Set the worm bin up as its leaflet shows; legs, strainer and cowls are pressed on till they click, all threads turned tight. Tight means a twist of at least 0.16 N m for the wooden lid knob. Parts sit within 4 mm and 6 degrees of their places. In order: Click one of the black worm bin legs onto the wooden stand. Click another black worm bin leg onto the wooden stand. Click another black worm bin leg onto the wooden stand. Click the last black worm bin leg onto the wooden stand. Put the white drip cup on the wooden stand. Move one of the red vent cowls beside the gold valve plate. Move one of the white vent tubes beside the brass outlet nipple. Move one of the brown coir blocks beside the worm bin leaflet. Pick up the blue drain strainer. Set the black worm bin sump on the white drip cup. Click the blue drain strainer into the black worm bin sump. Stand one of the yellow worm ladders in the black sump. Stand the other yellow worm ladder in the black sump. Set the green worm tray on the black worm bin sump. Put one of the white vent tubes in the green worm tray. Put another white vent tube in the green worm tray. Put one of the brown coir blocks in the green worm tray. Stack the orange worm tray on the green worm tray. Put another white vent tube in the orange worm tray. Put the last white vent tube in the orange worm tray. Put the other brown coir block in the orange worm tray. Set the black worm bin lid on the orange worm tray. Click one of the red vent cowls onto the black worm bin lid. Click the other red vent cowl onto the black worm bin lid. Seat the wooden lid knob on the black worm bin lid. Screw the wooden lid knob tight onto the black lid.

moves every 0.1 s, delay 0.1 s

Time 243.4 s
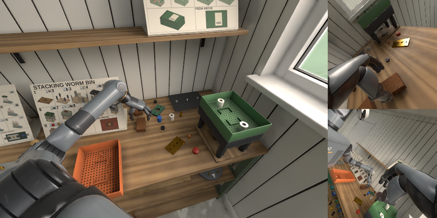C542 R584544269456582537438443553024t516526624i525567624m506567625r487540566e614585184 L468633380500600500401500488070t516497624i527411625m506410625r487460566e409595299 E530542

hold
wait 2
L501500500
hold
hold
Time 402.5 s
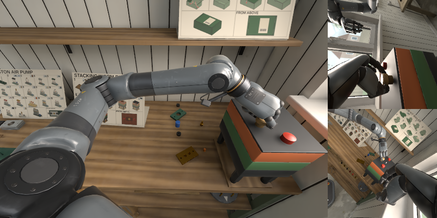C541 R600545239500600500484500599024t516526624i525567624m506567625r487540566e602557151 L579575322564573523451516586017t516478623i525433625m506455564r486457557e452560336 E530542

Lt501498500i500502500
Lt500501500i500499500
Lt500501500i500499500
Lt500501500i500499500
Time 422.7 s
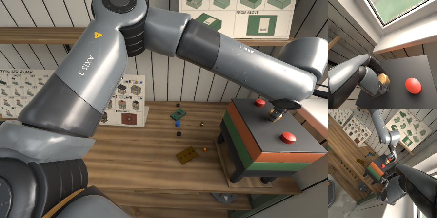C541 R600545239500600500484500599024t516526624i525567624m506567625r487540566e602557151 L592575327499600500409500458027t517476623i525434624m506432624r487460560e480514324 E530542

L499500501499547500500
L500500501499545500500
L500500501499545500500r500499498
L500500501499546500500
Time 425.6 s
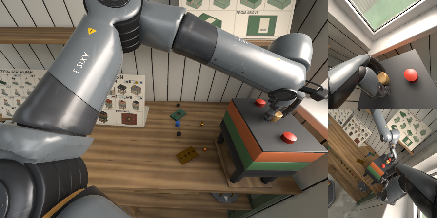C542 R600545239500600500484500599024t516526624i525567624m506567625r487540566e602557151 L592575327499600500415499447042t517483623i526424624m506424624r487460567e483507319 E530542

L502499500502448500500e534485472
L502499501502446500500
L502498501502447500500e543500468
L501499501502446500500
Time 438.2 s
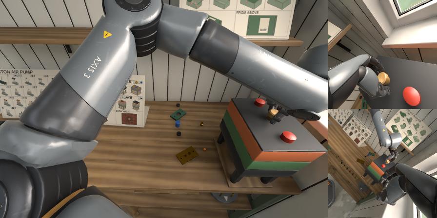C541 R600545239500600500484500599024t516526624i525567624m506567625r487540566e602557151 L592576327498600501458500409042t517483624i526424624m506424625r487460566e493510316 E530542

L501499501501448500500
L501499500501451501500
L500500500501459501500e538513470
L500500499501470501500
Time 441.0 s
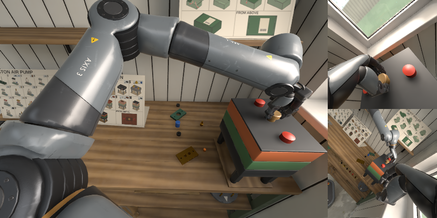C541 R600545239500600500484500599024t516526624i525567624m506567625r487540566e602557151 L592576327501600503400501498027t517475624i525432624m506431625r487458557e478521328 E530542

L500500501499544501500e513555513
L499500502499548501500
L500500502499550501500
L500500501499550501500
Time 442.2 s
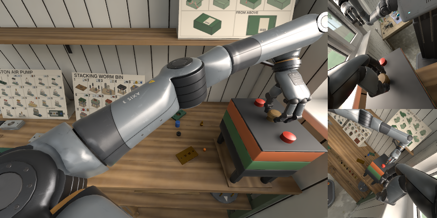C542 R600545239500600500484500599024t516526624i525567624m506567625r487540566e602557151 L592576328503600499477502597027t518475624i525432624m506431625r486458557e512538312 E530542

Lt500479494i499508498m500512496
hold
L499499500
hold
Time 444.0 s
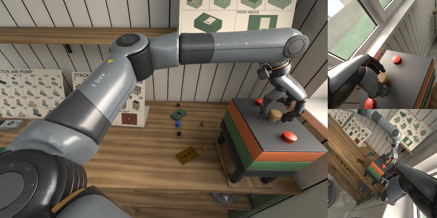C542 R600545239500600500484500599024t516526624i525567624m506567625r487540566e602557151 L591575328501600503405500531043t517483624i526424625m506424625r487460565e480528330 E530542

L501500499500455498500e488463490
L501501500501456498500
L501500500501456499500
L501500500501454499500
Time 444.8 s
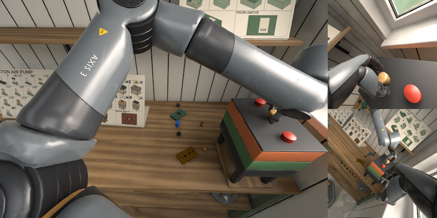C541 R600545239500600500484500599024t516526624i525567624m506567625r487540566e602557151 L592576327499600502454501411043t517483624i526424625m506424624r487460567e492509316 E530542

L502499501502448500500
L501498500502453501500
L500499500501460501500
L500500500501473500500
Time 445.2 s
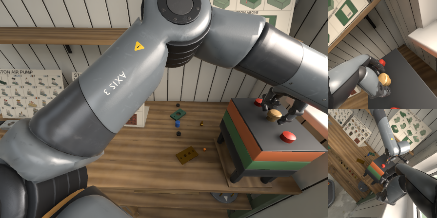C541 R600545239500600500484500599024t516526624i525567624m506567625r487540566e602557151 L592575328497600501521501402043t517483624i526424625m506424624r487460567e508513304 E530542

hold
hold
L499499500500500500500
hold
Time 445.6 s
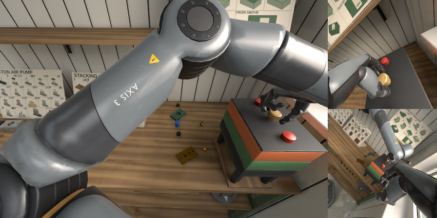C542 R600545239500600500484500599024t516526624i525567624m506567625r487540566e602557151 L593575327498600501531502405043t517483624i526424625m506424624r487460567e511515303 E530542

Lt500496500i500503500m500503500
L501501500t500494500i500505500m500505500
Li500505500
L500500501t500495500i500505500m500505500
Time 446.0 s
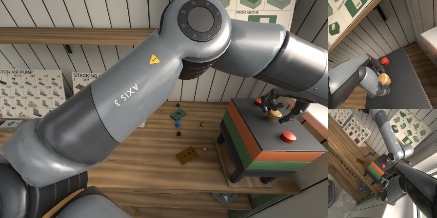C542 R600545239500600500484500599024t516526624i525567624m506567625r487540566e602557151 L593576327497600501531502405033t517478624i526428625m506428624r487460567e511515302 E530542

Lt500495500i500505500m500505500
L500500500t500500499i500503500m500505500
L500500500500503500500t500492498i500503499m500502499e498496499
L500501500500517500500t502480495i499509498m500507497r500500497e487489507
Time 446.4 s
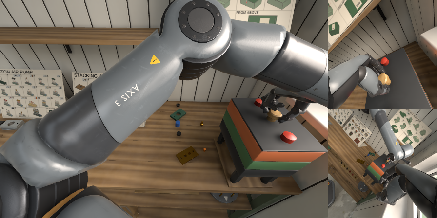C542 R600545239500600500484500599024t516526624i525567624m506567625r487540566e602557151 L593576328497600501529502404030t517478624i526431625m506431625r487460567e511514302 E530542

L500501499500533500500t503469490i499514496m500512495
L499501500499546500500t504468489i499515496m500513495r500500497
L498501500499553500500i499516495m500515494r500500497e455490531
L498501500499551500500r500500497
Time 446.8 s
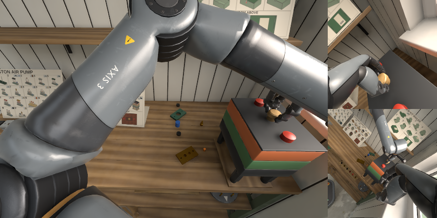C541 R600545239500600500484500599024t516526624i525567624m506567625r487540566e602557151 L593576327499600503468502405027t517475623i525431625m506431624r487460563e496509313 E530542

L498502500499544500500r500500497
L499501500499533500500r500500497
L499501500499523500500e484504510
L500501500499518500500r500499498
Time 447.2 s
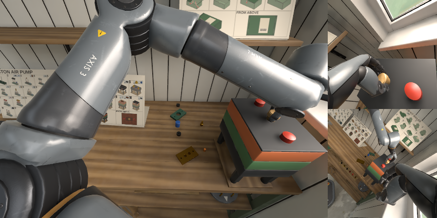C542 R600545239500600500484500599024t516526624i525567624m506567625r487540566e602557151 L592576327500600503425502434027t517475623i525431625m506431624r487460559e484511320 E530542

L500501500500517501500
L500501500500517500500
L499501500499517500500m500514495r500499499
L499501500499517500500
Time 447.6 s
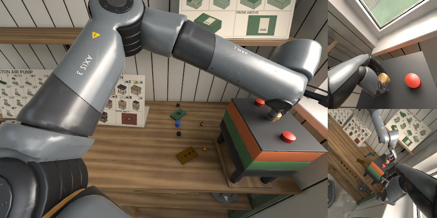C541 R600545239500600500484500599024t516526624i525567624m506567625r487540566e602557151 L592576327501600503410502456027t517475623i525431624m506431624r487459558e480513324 E530542

L500501500499517500500
L500501500500517501500e496505504
L500501500500517501500
L500501500499517500500
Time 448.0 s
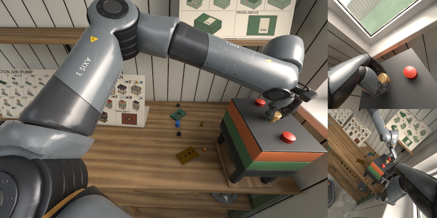C541 R600545239500600500484500599024t516526624i525567624m506567625r487540566e602557151 L592576327501600503402502480027t517475623i525432624m506431624r487458557e478516326 E530542

L500501500499517500500
L500501500500518500500
L500501500500518501500
L500501500500517501500
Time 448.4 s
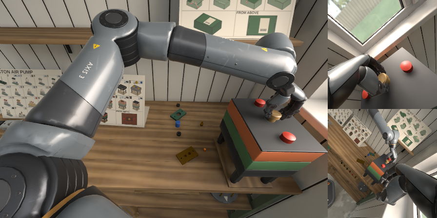C542 R600545239500600500484500599024t516526624i525567624m506567625r487540566e602557151 L592576327502600502400502506027t517475623i525432624m506431624r487458557e478522329 E530542

L500501500499517500500
L500501500499518500500e506511502
L500501500500518501500
L500501499500517501500
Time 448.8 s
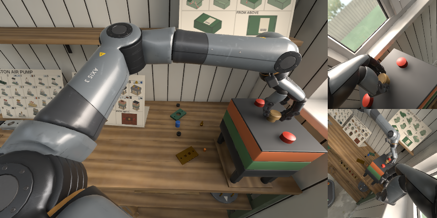C542 R600545239500600500484500599024t516526624i525567624m506567625r487540566e602557151 L592576328502600501406502535027t517475623i525432624m506431624r487458557e480527330 E530542

L500501499500517500500
L500501500500518500500
L500501500500518501500
L500501500500517501500
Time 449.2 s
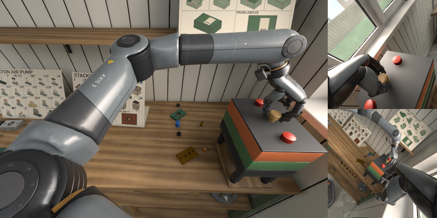C542 R600545239500600500484500599024t516526624i525567624m506567625r487540566e602557151 L592576328503600501417502555027t517475623i525432624m506431624r487458557e485533330 E530542

L500501500500517500500
L500500500500518500500
L500500500500518501500
L500500500500517501500
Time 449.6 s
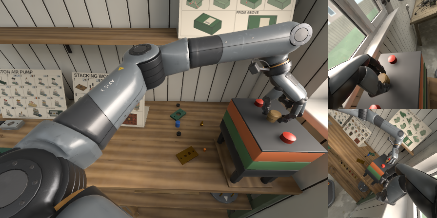C542 R600545239500600500484500599024t516526624i525567624m506567625r487540566e602557151 L592576328503600500434502575027t518475623i525432624m506432624r487458557e492537327 E530542

L500500500500517500500e521500489
L500500500500518500500
L500500500501517500500t500469489r500499499
L500500500500512500500
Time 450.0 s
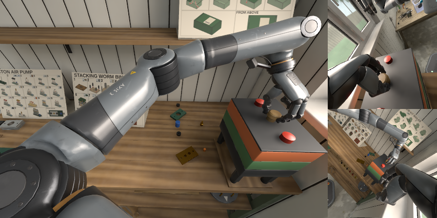C542 R600545239500600500484500599024t516526624i525567624m506567625r487540566e602557151 L592576328503600499455502589027t520475624i525431624m506432624r486458557e501537322 E530542

L500500500500508501500
L500500500500498500500
hold
Lt498469489
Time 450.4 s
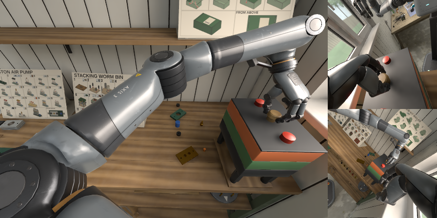C541 R600545239500600500484500599024t516526624i525567624m506567625r487540566e602557151 L592576328503600499456502590027t519475623i525431624m506432624r486457556e501538322 E530542

hold
hold
L500500499500495500500
L500500499500491500500
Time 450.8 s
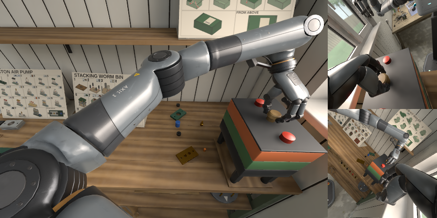C541 R600545239500600500484500599024t516526624i525567624m506567625r487540566e602557151 L592576328503600499451502587027t517475623i525431624m506432624r486457556e500538323 E530542

L496500499500493500500
L494500498
L495500498
L498500499
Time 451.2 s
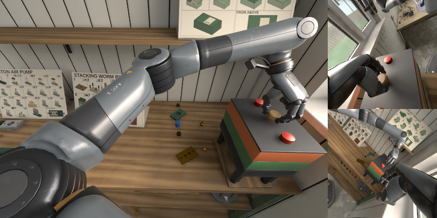C542 R600545239500600500484500599024t516526624i525567624m506567625r487540566e602557151 L590576327503600499447502585027t515475623i525432624m506431624r486457556e495538326 E530542

L501500500
L503500500
hold
hold
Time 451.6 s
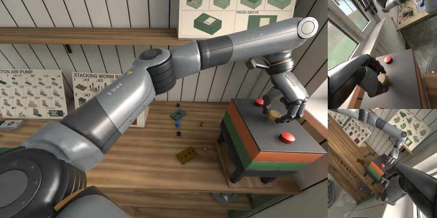C542 R600545239500600500484500599024t516526624i525567624m506567625r487540566e602557151 L591576327503600499447502585027t515475623i525432624m506431624r486457556e497538325 E530542

L501500500
Lt504470490
hold
L501500500500497500500
L500500500500494500500
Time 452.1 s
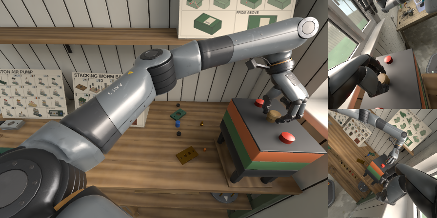C542 R600545239500600500484500599024t516526624i525567624m506567625r487540566e602557151 L591576327503600499446502584027t515475623i525432624m506431624r486457556e496538325 E530542

L499500500
hold
hold
L500500500500498500500
L500500500500497500500
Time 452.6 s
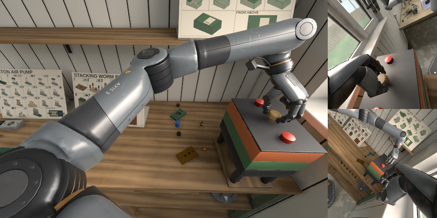C542 R600545239500600500484500599024t516526624i525567624m506567625r487540566e602557151 L591576327503600499443502582027t514475623i525432624m506431624r486457556e494538326 E530542

Lt506469489m500515494
hold
hold
L500500500501499500500
L500500500501498500500
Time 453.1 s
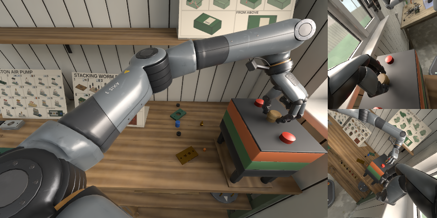C542 R600545239500600500484500599024t516526624i525567624m506567625r487540566e602557151 L591576327503600499441502581027t514475623i525432624m506431624r486457556e494538327 E530542

L500500500500498500500t508469490
hold
hold
L500500500500502500500
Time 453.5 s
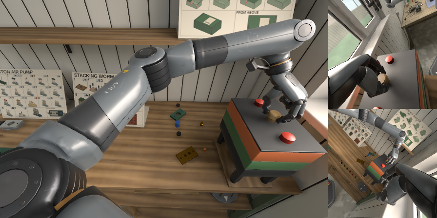C542 R600545239500600500484500599024t516526624i525567624m506567625r487540566e602557151 L591576327503600500440502580027t514475623i525432624m506431624r486457556e493538327 E530542

L500500501500503500500e503496497
L497500501500502500500e500497500
L495500502
L495500501
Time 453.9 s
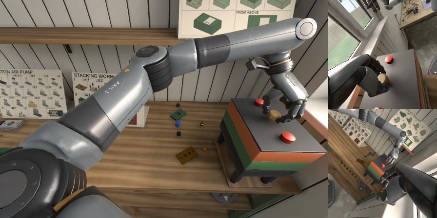C541 R600545239500600500484500599024t516526624i525567624m506567625r487540566e602557151 L590576328503600500443502582027t516475624i525432624m506431624r486457556e493537327 E530542

hold
L501500500
L503500499
hold
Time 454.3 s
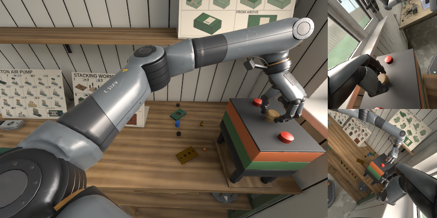C542 R600545239500600500484500599024t516526624i525567624m506567625r487540566e602557151 L590576328503600500443502582027t516475624i525432624m506431624r486457556e494537326 E530542

hold
Lt507469489
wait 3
L501500499
hold
hold
L501500500
hold
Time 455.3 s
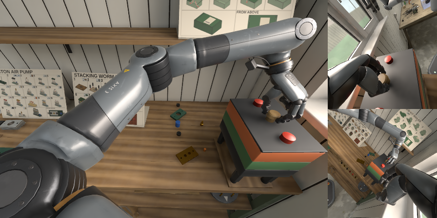C542 R600545239500600500484500599024t516526624i525567624m506567625r487540566e602557151 L591576327503600500443502582027t517475624i525432624m506431624r486457556e494537326 E530542

hold
Lt506470490i499515496m500514495
Lt503485496i499507498m500507498
Lt500501500i500500499m500501500
Li500499500m500499500
L500499500t500501500i500498500m500498500
Lt500501500m500498500
L500498500t500502500i500497500m500497500
L500489500t500509499i501492500m500491500r500502504
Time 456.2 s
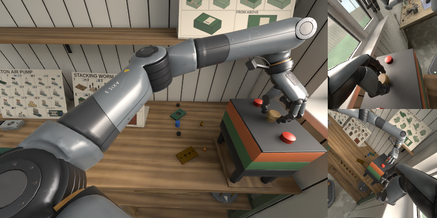C542 R600545239500600500484500599024t516526624i525567624m506567625r487540566e602557151 L591575327503600500442502582033t516479624i526429624m506429624r486457556e494537326 E530542

L500478500i501491500m500491500r500501505
L500467500t500506500m500494500r500501505
L500461499r500501506e507480491
L500465499
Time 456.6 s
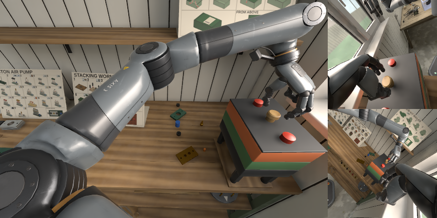C542 R600545239500600500484500599024t516526624i525567624m506567625r487540566e602557151 L591564327503600500442502582050t516487623i527420624m506420624r487459562e496531324 E530542

L499476500r500501504
L499487500
hold
hold
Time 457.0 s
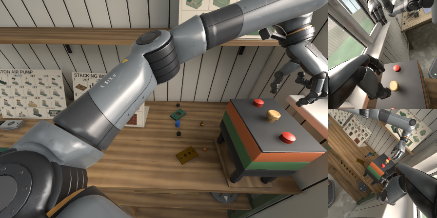C541 R600545239500600500484500599024t516526624i525567624m506567625r487540566e602557151 L591556327503600500442502582051t516487624i527420624m506420624r487460566e497528322 E530542

hold
L500500500
hold
hold
